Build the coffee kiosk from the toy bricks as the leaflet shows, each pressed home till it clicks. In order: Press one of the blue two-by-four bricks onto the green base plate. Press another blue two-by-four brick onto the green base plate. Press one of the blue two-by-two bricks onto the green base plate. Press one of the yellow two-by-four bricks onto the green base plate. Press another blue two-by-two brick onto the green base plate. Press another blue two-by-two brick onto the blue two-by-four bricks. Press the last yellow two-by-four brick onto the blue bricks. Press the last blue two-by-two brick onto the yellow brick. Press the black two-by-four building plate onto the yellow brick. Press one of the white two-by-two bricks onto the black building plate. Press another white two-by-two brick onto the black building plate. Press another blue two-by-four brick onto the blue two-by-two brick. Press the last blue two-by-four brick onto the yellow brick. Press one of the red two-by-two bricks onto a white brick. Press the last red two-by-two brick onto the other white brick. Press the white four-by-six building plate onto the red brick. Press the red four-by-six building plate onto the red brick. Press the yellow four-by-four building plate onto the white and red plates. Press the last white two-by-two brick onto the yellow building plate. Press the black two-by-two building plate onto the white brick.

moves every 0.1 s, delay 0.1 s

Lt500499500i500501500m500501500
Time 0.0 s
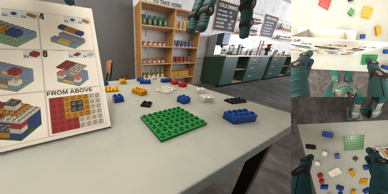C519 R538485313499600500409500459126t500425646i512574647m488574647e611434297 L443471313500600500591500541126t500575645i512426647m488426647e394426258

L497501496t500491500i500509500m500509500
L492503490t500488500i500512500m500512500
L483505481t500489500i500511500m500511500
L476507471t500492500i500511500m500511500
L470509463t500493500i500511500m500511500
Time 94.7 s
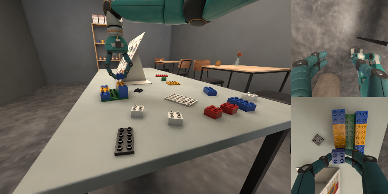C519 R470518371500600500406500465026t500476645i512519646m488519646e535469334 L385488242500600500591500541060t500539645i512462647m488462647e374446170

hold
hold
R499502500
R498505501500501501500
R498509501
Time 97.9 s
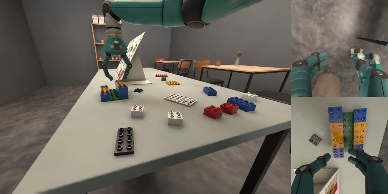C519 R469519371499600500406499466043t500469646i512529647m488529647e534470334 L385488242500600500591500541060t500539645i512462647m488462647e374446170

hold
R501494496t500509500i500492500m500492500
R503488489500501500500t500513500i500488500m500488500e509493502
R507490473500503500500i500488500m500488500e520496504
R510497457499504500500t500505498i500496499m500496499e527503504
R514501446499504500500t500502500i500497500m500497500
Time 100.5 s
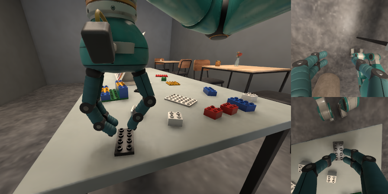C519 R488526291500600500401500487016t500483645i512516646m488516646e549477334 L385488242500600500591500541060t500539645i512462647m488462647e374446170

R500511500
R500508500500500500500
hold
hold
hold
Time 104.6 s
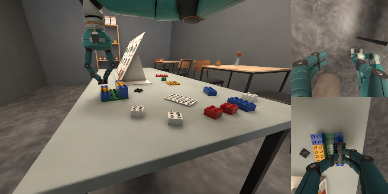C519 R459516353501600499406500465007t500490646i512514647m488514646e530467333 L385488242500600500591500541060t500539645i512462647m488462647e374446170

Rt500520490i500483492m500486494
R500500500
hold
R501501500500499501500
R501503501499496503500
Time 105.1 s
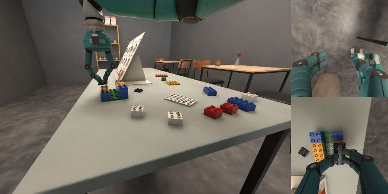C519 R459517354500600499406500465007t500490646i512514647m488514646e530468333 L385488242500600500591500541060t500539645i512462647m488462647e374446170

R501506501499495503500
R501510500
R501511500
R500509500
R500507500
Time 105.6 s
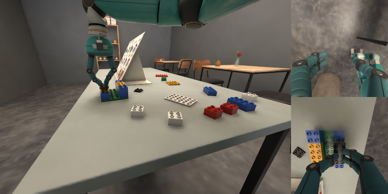C519 R459521354498600498408497460007t500490646i512514647m488514646e532470333 L385488242500600500591500541060t500539645i512462647m488462647e374446170

R500506500
R500506500
R500507500
R501510500499500501500t500522488i500481491m500484493
R501514500498500502500t500525486i500479490m500482492
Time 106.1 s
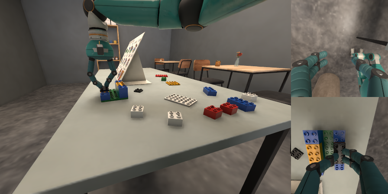C519 R459523354497600499408497460007t500490646i512514647m488513646e532472333 L385488242500600500591500541060t500539645i512462647m488462647e374446170

R501517500t500527484i500477489m500480491
R501520500498500501500
R501519500
R501519500499500500500
Re501505500
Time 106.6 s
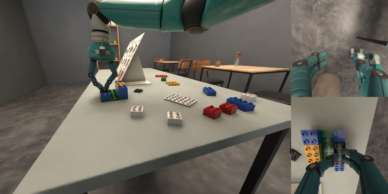C519 R459524355493600497409493460007t500490645i512514647m488514646e534474334 L385488242500600500591500541060t500539645i512462647m488462647e374446170

R500519500
hold
hold
R500515500499500498500t500524486i500479490m500482492
R499510500500500496500t500512494i500488495m500490496
R499506500t500497499i500499498m500500499
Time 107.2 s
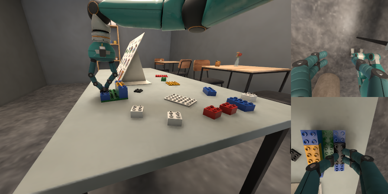C519 R459524354494600497409493460007t500490645i512514647m488514646e534473334 L385488242500600500591500541060t500539645i512462647m488462647e374446170

R500502500501500497500t500492500i500504500m500504501
R501499500t500491500m500505501
R500497500t500491502i500505501m500506502
R500492500t500497501i500502500
R500487500m500501500
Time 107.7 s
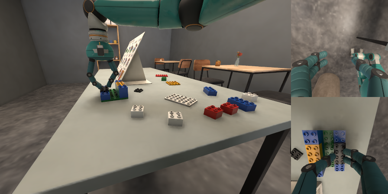C519 R459524354498600498408497460019t500481645i512517647m488517646e532471333 L385488242500600500591500541060t500539645i512462647m488462647e374446170

R500486500t500502500m500499500
R500488500
R500493500
R500498500
hold
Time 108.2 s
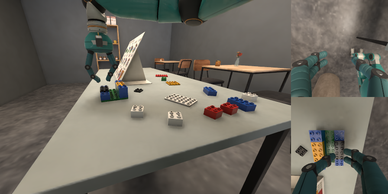C519 R459518354498600499408497460019t500482646i512518647m488518647e532469333 L385488242500600500591500541060t500539645i512462647m488462647e374446170

hold
R503494497t500492500i500507500m500508500
R507489492500502500500t500483500i500516500m500516500
R517492481500507500500t500480500i500520500m500520500
R528499469500513499500i500515500e532500506
R536502461500516499500
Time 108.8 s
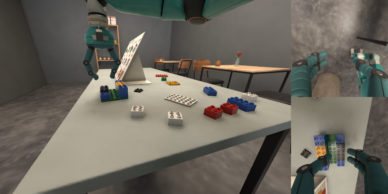C519 R463515350498600499407497465045t500468646i512530647m488530647e537468334 L385488242500600500591500541060t500539645i512462647m488462647e374446170

R539504457499517499500
R540507456499518499500
R539511457499517498500
R535516462499514499500
R529521469499511499500
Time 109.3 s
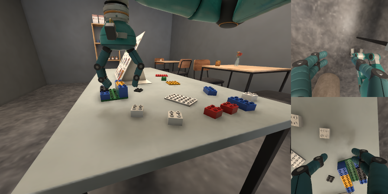C519 R483517327499600500400499496060t500461646i512538647m488538647e558470335 L385488242500600500591500541060t500539645i512462647m488462647e374446170

R520518478499507499500
R512512486
R506506493
R502502498
hold
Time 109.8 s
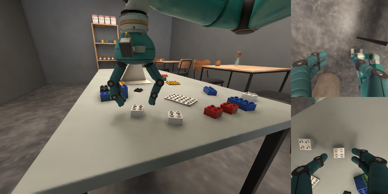C519 R493525316500600500400500507060t500461646i512538647m488538647e566474334 L385488242500600500591500541060t500539645i512462647m488462647e374446170

hold
R500503500t500505500i500495500m500495500
R500506500
R501511500t500505500i500495500m500495500
R501514500t500505500i500495500m500495500
R500511500t500505500i500495500m500494500
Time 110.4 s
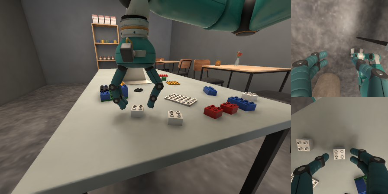C519 R494528316500600500400500507052t500465646i512534647m488534647e566475333 L385488242500600500591500541060t500539645i512462647m488462647e374446170

R500507500t500504499i500498499m500497499
R500504500t500512497i500491498m500491498
Rt500504499i500497499m500497499
Rt500509498i500493499m500493499
Rt500495501i500502501m500503501
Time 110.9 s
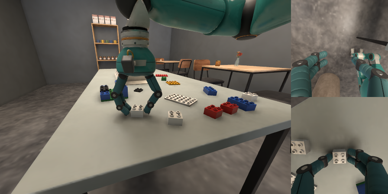C519 R494531316500600500400500507034t500475644i512526645m488526646e567477333 L385488242500600500591500541060t500539645i512462647m488462647e374446170

Rt500501501i500498501m500498501
R501500500t500502501i500492501m500497501
Rt500503501
Rt500504500i500496500m500495500
R500499500t500499500i500501500m500495500
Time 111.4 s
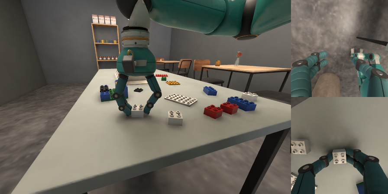C519 R494531316500600500400500507029t500476645i512522647m488523647e567477333 L385488242500600500591500541060t500539645i512462647m488462647e374446170

R500491500t500503499i500497499m500498499e501491501
R499481502t500510497i500491497m500494498
R492472510500497500500t500517494i500486496m500490496
R483468520500494500500t500519494i500486496m500487496
R472474533500491500500
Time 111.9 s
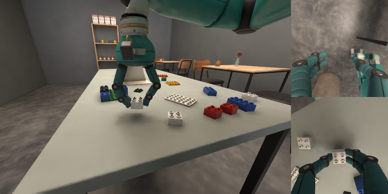C519 R492524318500600500400500505027t500477645i512521646m488522646e565473334 L385488242500600500591500541060t500539645i512462647m488462647e374446170

R465485543500489500500t500517494
R461494547500487500500i500485495m500487496
R460498548501487500500
R460500548501487500500
R461500548501487501500e456493495
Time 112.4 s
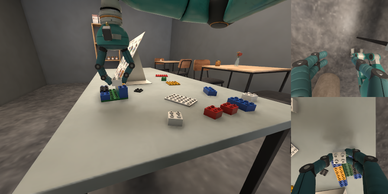C519 R474516341500600499401500484026t500478645i512521647m488522646e548469335 L385488242500600500591500541060t500539645i512462647m488462647e374446170

R464501544502488501500e454491493
R468502539502490501500e454493490
R476506529502494500500
R485507519
R493506510
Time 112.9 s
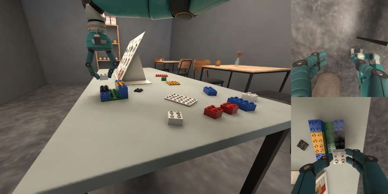C519 R456517362500600498406500465026t500478645i512521647m488522646e523466331 L385488242500600500591500541060t500539645i512462647m488462647e374446170

hold
hold
hold
R501502501499501500500
R501505502498503500500
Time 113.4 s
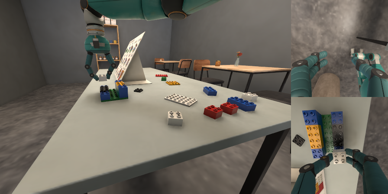C519 R454518365500600500406500465026t500478645i512521647m488522646e520466329 L385488242500600500591500541060t500539645i512462647m488462647e374446170

R500508501
R500511500
R500511500
R500509500
R501506499
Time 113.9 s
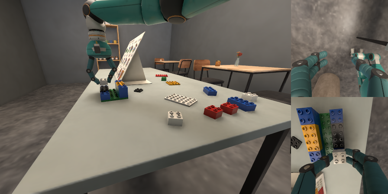C519 R455523365500600498405499467026t500478645i512521647m488522646e519469329 L385488242500600500591500541060t500539645i512462647m488462647e374446170

R502503499
R500501499
R498501499
R499502500
R500504501
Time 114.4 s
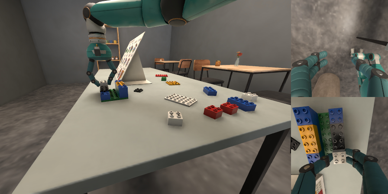C519 R455525365500600498405499467026t500478645i512521647m488521646e520470329 L385488242500600500591500541060t500539645i512462647m488462647e374446170

R501509501
R501513500
R501512501
R501511501499500499500
hold
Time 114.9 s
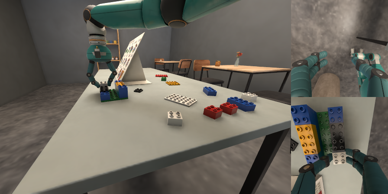C519 R454526365500600498405499467026t500478645i512520646m488521646e520471329 L385488242500600500591500541060t500539645i512462647m488462647e374446170

hold
R501508501t500513496i500490497m500491497
R501505501t500504499i500496499m500497499
R501503501t500499500i500501500m500501500
R501501501t500498500i500502500m500502500
R501500501t500497500i500503500m500503500
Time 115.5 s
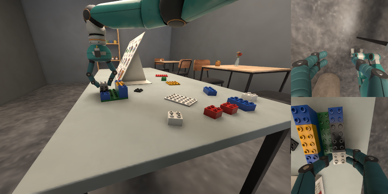C519 R454526365500600497406499467029t500476645i512522646m488523646e519470329 L385488242500600500591500541060t500539645i512462647m488462647e374446170

R501497500t500496500i500504500m500504500
R500489500t500488500i500513500m500512500
R502481500t500487500i500514500m500513500
R516479497t500489500
R531481495i500506500m500506500e541492513
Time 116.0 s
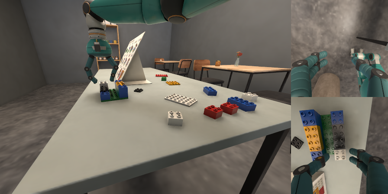C519 R456520364500600498406500467053t500464645i512534647m488534646e520468329 L385488242500600500591500541060t500539645i512462647m488462647e374446170

R546489493500501500500e555495515
R555497491
R559501490500500500500
R559501491
R560502491500500500500
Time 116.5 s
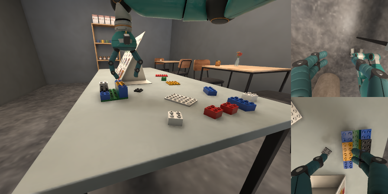C519 R483516360500600500405500468060t500461645i512538647m488538646e550467335 L385488242500600500591500541060t500539645i512462647m488462647e374446170

R559502491
R559502491
R559504491
R558505491499501500500e555487476
R558504491e551482472
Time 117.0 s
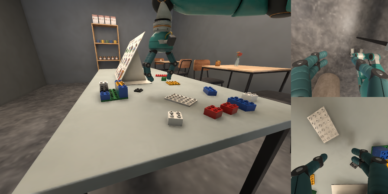C519 R516517356499600501405500468060t500461645i512538647m488538646e583465329 L385488242500600500591500541060t500539645i512462647m488462647e374446170

R558504491e548481468
R558504491e542476465
R559505491
R559505491
R558504492500501500500
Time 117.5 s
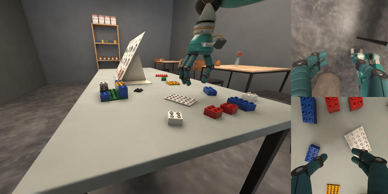C519 R549520351499600500405500469060t500461645i512538647m488538646e608453310 L385488242500600500591500541060t500539645i512462647m488462647e374446170

R558504492
R558504491
R557504491
R553505493
R546505494
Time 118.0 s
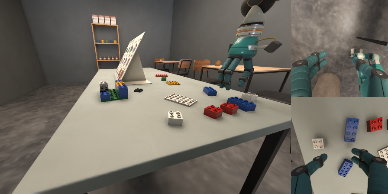C519 R581522346499600501405500469060t500460645i512538647m488538646e618436288 L385488242500600500591500541060t500539645i512462647m488462647e374446170

R533507495
R520508497
R509505499
hold
hold
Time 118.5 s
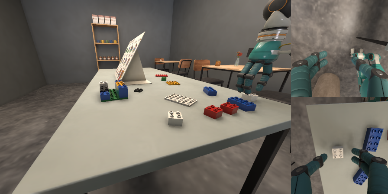C519 R594525344499600501405500469060t500460645i512538647m488538646e618431282 L385488242500600500591500541060t500539645i512462647m488462647e374446170

R501503501499501500500t500504500i500496500m500496500
R503507501t500505500i500495500m500495500
R502511501i500495500
R501513501500500499500t500505500i500495500m500495500
R501511501t500505500i500495500m500495500
R500507500i500495500
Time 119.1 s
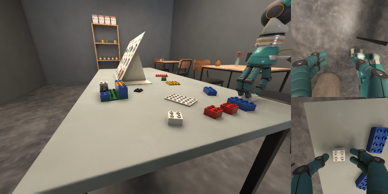C519 R595530344500600500405500470051t500465645i512533647m488533646e618433284 L385488242500600500591500541060t500539645i512462647m488462647e374446170

R500504500i500498500m500498500
Rt500508498i500494498m500494499
Rt500503500i500497500m500498500
Rt500507499i500494499m500494499
Rt500501501i500498501m500498501
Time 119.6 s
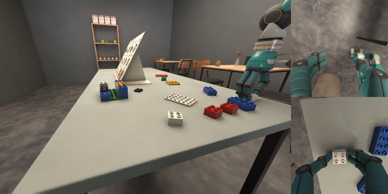C519 R595532344500600500405500470036t500473644i512526646m488527646e618434285 L385488242500600500591500541060t500539645i512462647m488462647e374446170

Rt500508501i500494501m500490501
R501499500t500503501i500496501m500495501
Rt500504500i500495500m500495500
R501499500i500497499m500497499
R500491500t500511496i500493497m500492497
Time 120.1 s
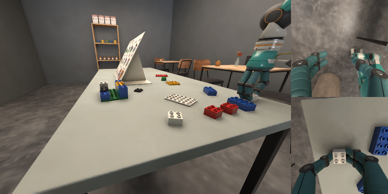C519 R595532344500600500405500470029t500477646i512522647m488522647e618433285 L385488242500600500591500541060t500539645i512462647m488462647e374446170

R497482500t500517493i500488495m500487495
R485475500t500518493i500487496
R471473500t500518493i500487496m500486495e502501498
R455482499500499500500
R444493499
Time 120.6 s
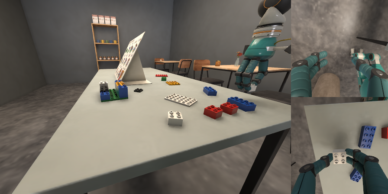C519 R588521344500600500405500470026t500478645i512522646m488521647e619432283 L385488242500600500591500541060t500539645i512462647m488462647e374446170

R439498499500499500500
R438498499
R439498499500499500500
R439498499
R438498499500499501500
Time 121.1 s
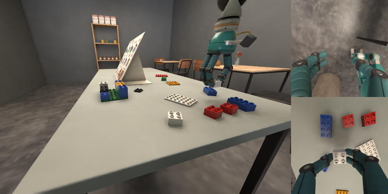C519 R556519344501600500405501468026t500478645i512522646m488521646e614445300 L385488242500600500591500541060t500539645i512462647m488462647e374446170

R438498499e465531542
R439497499500499500500
R439497499
R439498499500499500500
R439498499
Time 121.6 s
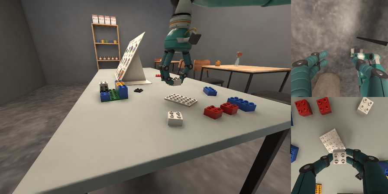C519 R521517343501600500406500467026t500478645i512522646m488521646e593463323 L385488242500600500591500541060t500539645i512462647m488462647e374446170

R439498498501499501500
R439499498e443507516
R438499499500499501500e439502512
R439500499500499500500
R444501499501499500500
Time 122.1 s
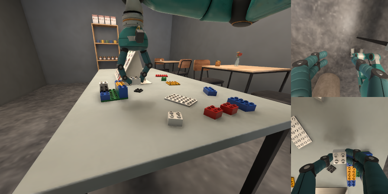C519 R487516343500600500406500466026t500478645i512522646m488521646e561469335 L385488242500600500591500541060t500539645i512462647m488462647e374446170

R451502499501499501500
R465505500
R479507500
R490505500
hold
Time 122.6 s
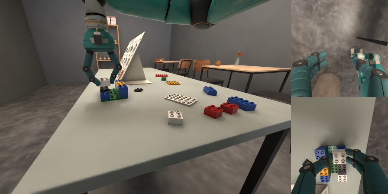C519 R464518342500600500406500465026t500478645i512522646m488521646e538470334 L385488242500600500591500541060t500539645i512462647m488462647e374446170

hold
hold
hold
R501502501499500500500
R501504501
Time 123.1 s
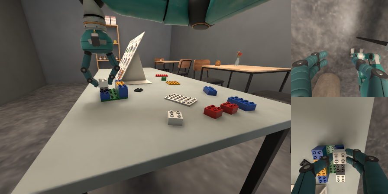C519 R463519342500600500407500464026t500478645i512522646m488521646e537471334 L385488242500600500591500541060t500539645i512462647m488462647e374446170

R500507501499500500500
R500510500
R500511500
R500509500
R500506501
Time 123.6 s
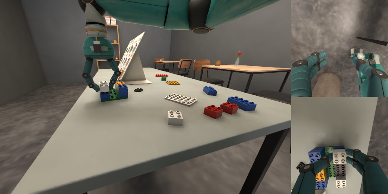C519 R463523342500600499407499464026t500478645i512522646m488521646e537473334 L385488242500600500591500541060t500539645i512462647m488462647e374446170

R500503502
R499501501
R498501500
R499502500
R501504499
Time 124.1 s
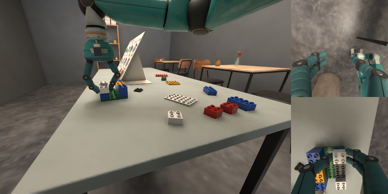C519 R463524343500600499407499464026t500478645i512522646m488521646e537474334 L385488242500600500591500541060t500539645i512462647m488462647e374446170

R501508499
R501513500
R501512500
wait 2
R501507499t500509497i500493498m500493498
R501505500t500500501i500499500m500500501
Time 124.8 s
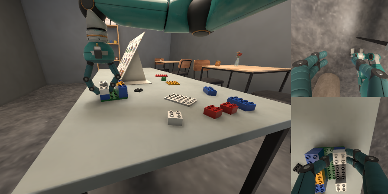C519 R463526343499600499407499465026t500479645i512522646m488521646e537475334 L385488242500600500591500541060t500539645i512462647m488462647e374446170

R501503500t500499500i500501500m500501500
R501501499t500497500i500503500m500502500
R501499499t500497499i500504500m500503499
R500496500t500492500i500508500m500508500
R500488500t500485500i500514500m500514500
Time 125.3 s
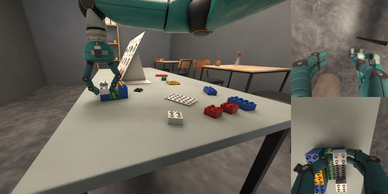C519 R463525343500600499407499464033t500475645i512525646m488525646e537475334 L385488242500600500591500541060t500539645i512462647m488462647e374446170

R503481501
R517479503500503500500i500508500e517487503
R534480506500506500500e533488504
R549488509500507500500e547493503
R557498511500509500500e556497500
